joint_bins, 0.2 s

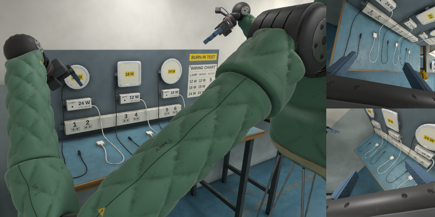R joints 55 34 -25 120 -98 90 10, 706 -101 524, 29 70 -66, 85 -50 -16, 110. L joints -3 52 32 114 -92 87 15, 622 602 340, 54 -48 -69, -8 -85 53, 110. Torso joints 798. Camera -200 709 527, 81 -50 -30, -52 -86 3

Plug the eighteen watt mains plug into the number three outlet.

128 128 128 128 128 128 128 255 141 122 106 126 118 125 140 255 128
